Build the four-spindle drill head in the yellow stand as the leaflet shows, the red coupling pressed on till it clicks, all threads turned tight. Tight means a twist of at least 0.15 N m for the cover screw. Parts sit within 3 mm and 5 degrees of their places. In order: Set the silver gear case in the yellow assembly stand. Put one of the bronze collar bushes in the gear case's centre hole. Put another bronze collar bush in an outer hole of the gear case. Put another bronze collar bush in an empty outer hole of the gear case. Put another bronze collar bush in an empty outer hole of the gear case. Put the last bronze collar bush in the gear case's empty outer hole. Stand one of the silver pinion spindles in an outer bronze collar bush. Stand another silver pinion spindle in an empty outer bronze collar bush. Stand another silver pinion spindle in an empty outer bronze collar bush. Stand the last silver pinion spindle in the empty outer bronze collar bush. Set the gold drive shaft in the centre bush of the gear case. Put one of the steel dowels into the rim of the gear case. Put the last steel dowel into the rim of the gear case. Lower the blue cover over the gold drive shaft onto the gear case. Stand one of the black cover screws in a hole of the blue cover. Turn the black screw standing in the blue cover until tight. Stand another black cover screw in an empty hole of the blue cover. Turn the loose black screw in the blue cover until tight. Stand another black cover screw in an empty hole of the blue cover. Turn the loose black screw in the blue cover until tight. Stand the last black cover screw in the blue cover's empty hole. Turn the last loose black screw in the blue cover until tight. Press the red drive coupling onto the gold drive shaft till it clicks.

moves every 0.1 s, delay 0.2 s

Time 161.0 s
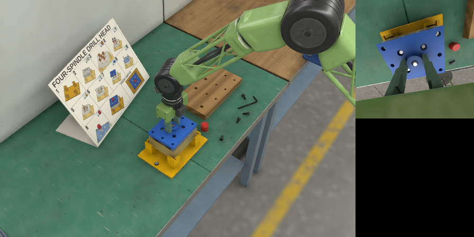C549 R495772475500600500561500579035e575632441

R501503499
R501503499
R500502500
hold
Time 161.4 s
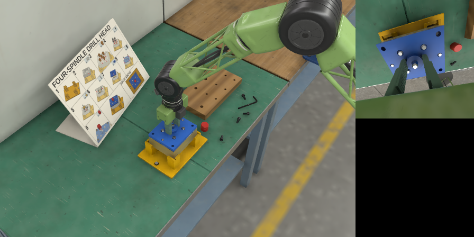C549 R495774474500600500561500579035e574633441

hold
R500501500500500501510
R500501500500500501507
hold
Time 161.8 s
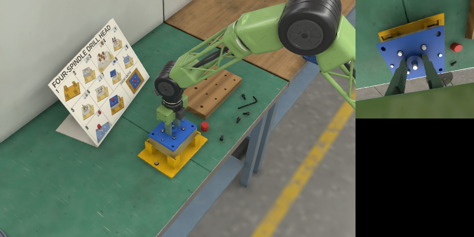C549 R495774474500600500561500579036e574633441

hold
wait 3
R500497500
R500494500
R500488500
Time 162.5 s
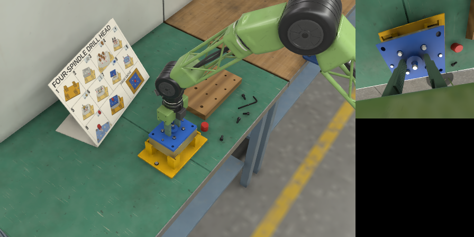C549 R495774474499600500561500579043e574633441

R500483500
R500485500
R500490500
hold
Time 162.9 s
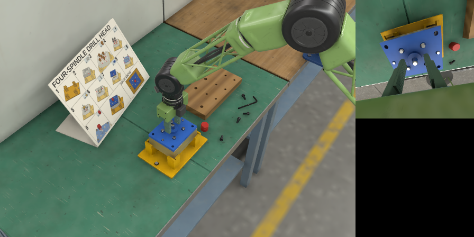C549 R495769474499600500561500579043e577630440

R500498500
hold
hold
R501494500501499499500
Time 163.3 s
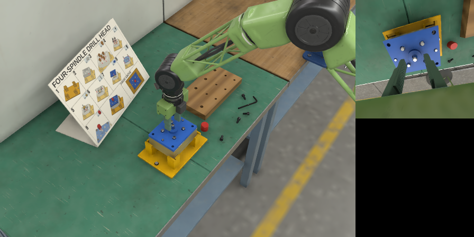C549 R495767475499600500561500579043e577630440

R504489500502495499500
R510488501505488498500
R516491503509481496479
R522494503512473493500
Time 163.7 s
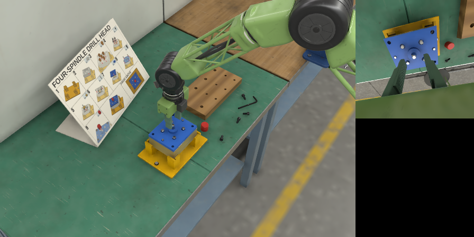C549 R497763475501600504554496584043e579627438

R526497503514468491500
R527499504514467488500
R527498504514468486500
R527498504513468484500
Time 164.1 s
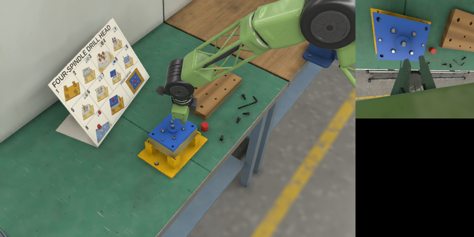C549 R507762476507597525510474596022e582621432

R528498503513468482500
R527498503512470480500
R527498503512471478500
R527504504511472476500
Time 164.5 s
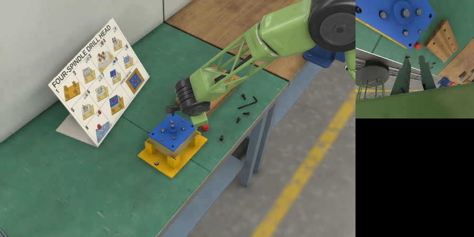C549 R518761478512588546463461584022e583619427

R528511503511473474500
R527525503510475473500
R526537502509477473500
R522546502508482476500
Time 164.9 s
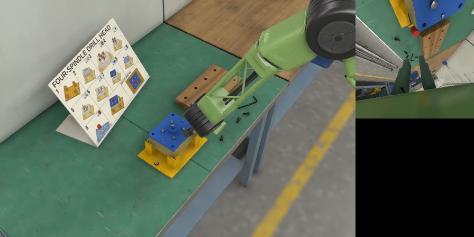C549 R532766480519571568416475549022e578622421

R518548502506487480500
R511544501504492487500
R505536500502496494500
R502523499
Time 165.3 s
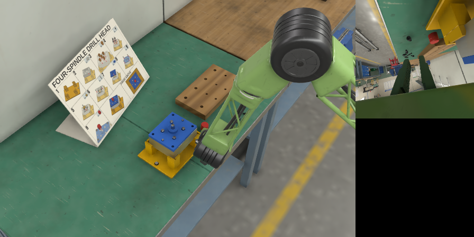C549 R539786481522558579404499528022e562640422

R500512500
R500503500
R500501500
hold
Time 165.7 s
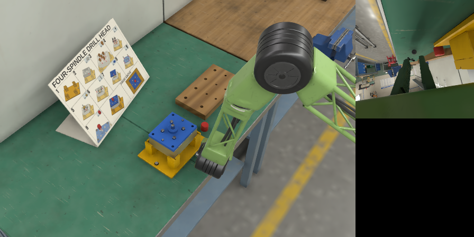C549 R540793480522557579404500526022e558646423

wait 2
R500501501
R501503503
R503506508500499500500
R504509513
R504510515
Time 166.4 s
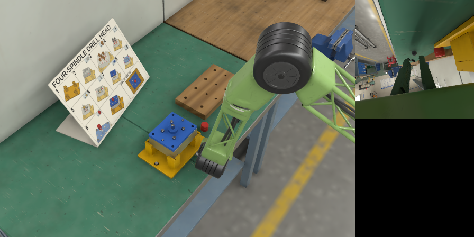C549 R540794482521557579403500526022e558647424

R504510514
R503507510
R501504505
R501501502
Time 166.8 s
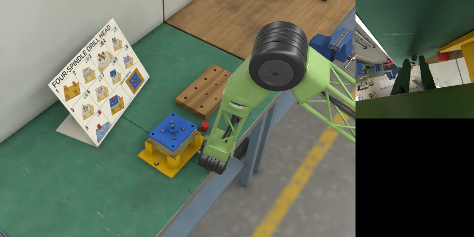C549 R542798488521557579403500526022e557650430

hold
hold
R500500500500500500478
hold
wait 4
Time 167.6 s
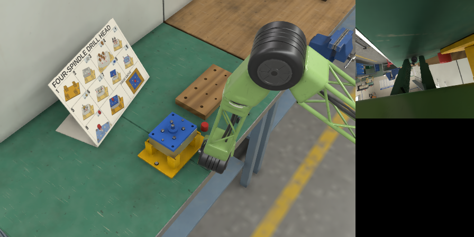C549 R542799488521557579403500526022e557650430

hold
hold
hold
hold
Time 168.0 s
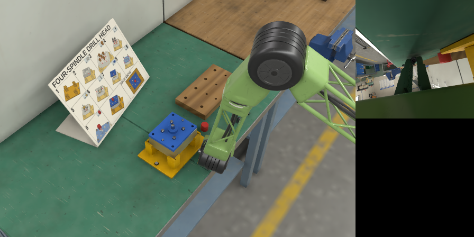C549 R542799488521557579403500526012e557650430

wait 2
R500496500
R499489500
R498475500498500500500
R495463501495500499500
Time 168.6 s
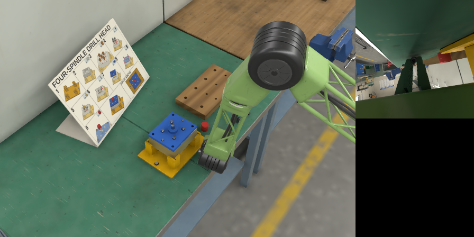C549 R542797489521557579403500526011e558649430

R489459502490498498500
R483462503484497496500
R480466503482496496500
R480474503482496497500
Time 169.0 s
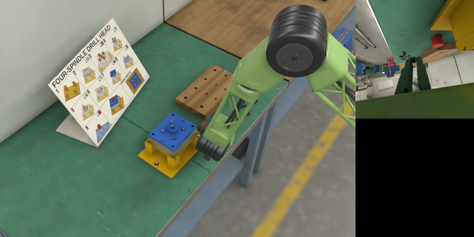C549 R538782489521565573403506524011e571633430

R480480503482495497500
R479481503481495498500
R479482502481495498500
R478490502480494498500
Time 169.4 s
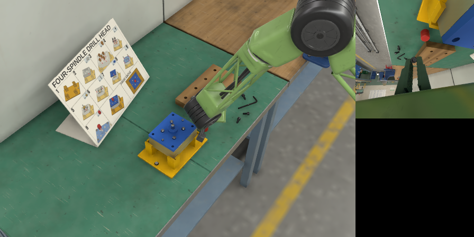C549 R529771490522582553402517514011e580624434

R477496502479493499500
R478496502479493500500
R476498502478492500500
R474501501477492501500
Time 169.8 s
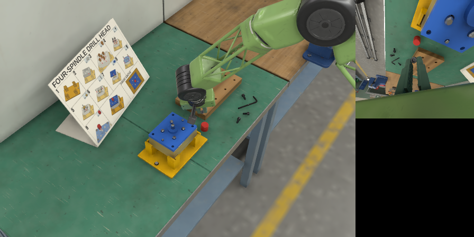C549 R519766491520594528402521499011e582625441

R473502502476492501500
R471501502473491502500
R466501502469489504500
R470504502472490505500
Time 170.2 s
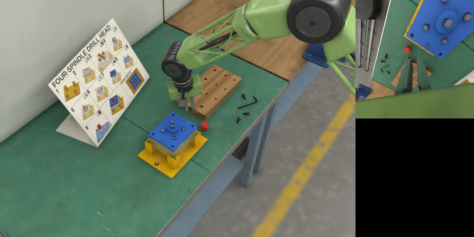C549 R508765491518598496403517480011e578636453

R478508502479494504500
R488511500488497502500
R495513500495498501500
R499508499
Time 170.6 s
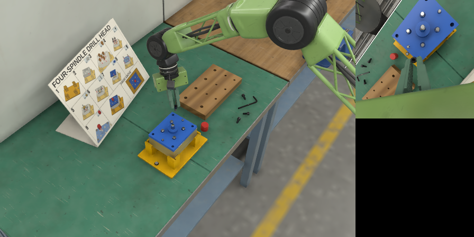C549 R496767492515592464406501465011e571651465

hold
hold
R501500500
hold
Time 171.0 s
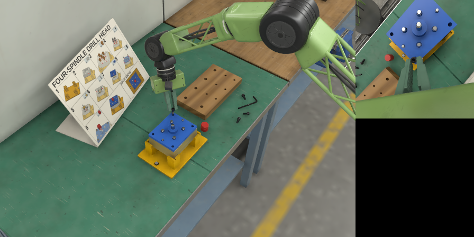C549 R495770492515591462407500464011e571652466

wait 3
R500501500
R500501500501500500500
R500501501
R500502500
R500504500
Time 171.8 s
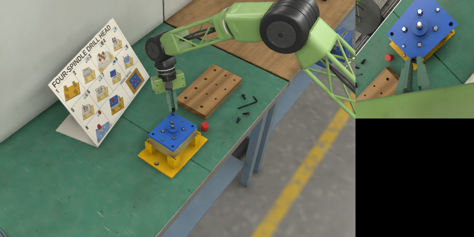C549 R495770492515591462407500464011e571652465

R500504500
R500504500
R500505500
R500505500
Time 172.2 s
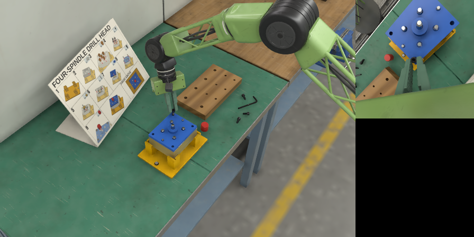C549 R495772492515592463407500464011e570653466

R500504500
R500504500
R500504500
R500503500
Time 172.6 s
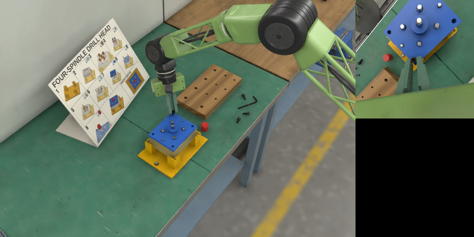C549 R495774492515592463407500464011e570654466

hold
R500501500500500500510
R500501500500500500507
hold
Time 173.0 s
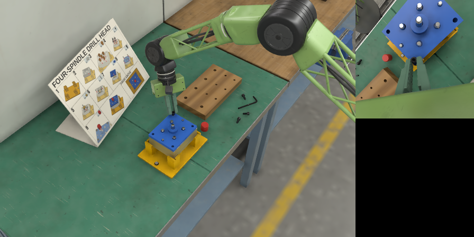C549 R495775492515591462407500464011e569654466

hold
hold
hold
R500495500501499501500
R500489500503496503500
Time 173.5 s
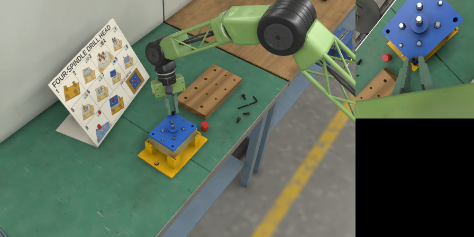C549 R495775492515591462407500464019e569655466

R500485500507490507500
R500485500511484510503
R500491500515478511500
R499498500517475511500
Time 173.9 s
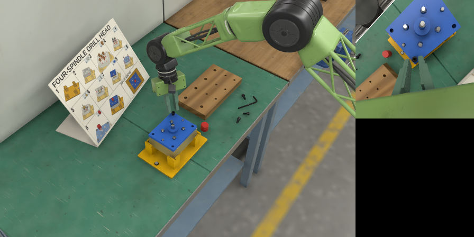C549 R495769492510596473413496450021e573646461

R499501500515478509500
R500501500512484506500
R500505500507490504500
R500509500503496502500
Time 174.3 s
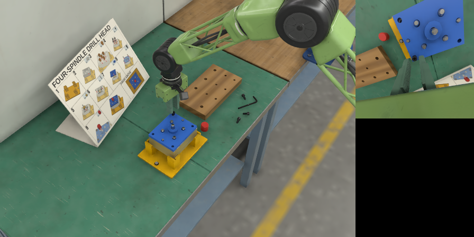C549 R495769492502600495432498426022e576638454

hold
hold
R500500499
hold
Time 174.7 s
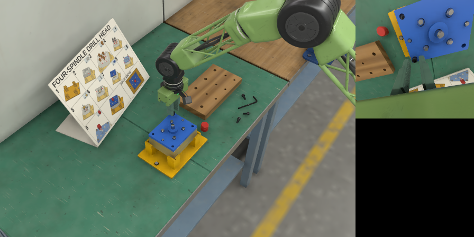C549 R495771492500600500437500422022e576636451

hold
hold
R500502501
R500504501
R500505501
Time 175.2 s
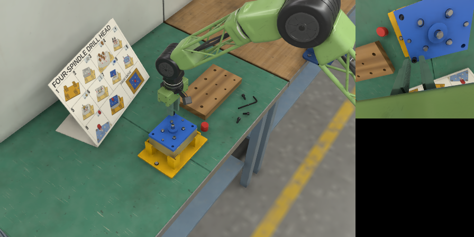C549 R495772492500600500437500422022e576636452

R500505500
hold
R500501500500500500478
hold
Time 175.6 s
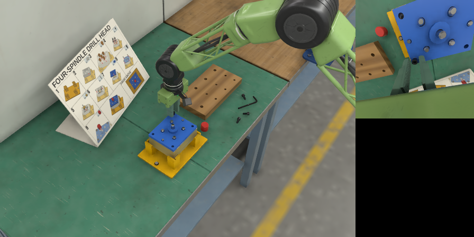C549 R495774492500600500437500422022e575637452

hold
hold
hold
hold
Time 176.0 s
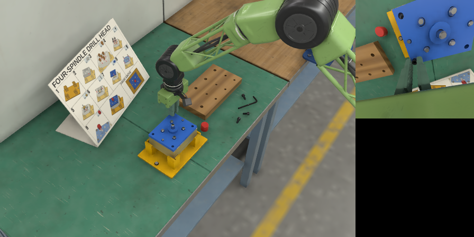C549 R495774492500600500437500422012e575637452

R500500500500502500500
R500500500500517500500
R500500500500533499500
R500500500500539499500
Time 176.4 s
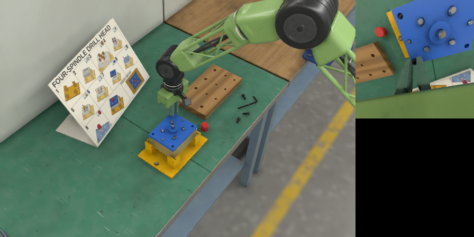C549 R495774492500600500429500430011e575637452

R500500500500540500500
R500500500501540500500
R500500500501540500500
R500500500500540500500
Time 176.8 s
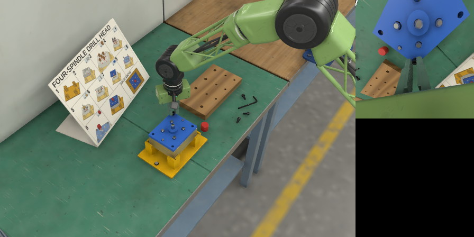C549 R495774492500600500403500476011e575638452

R500500500500540500500
R500500500500541500500
R500500500500541500500
R500500500500540500500
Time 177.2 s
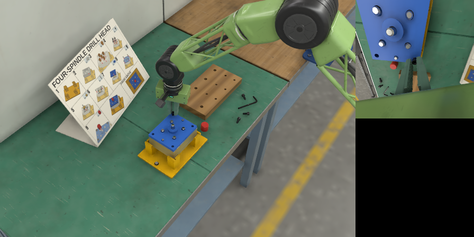C549 R495774492500600500407500537011e575637452

R500500500500540500500
R500500500500540500500
R500500500500540500500
R500500500500541500500
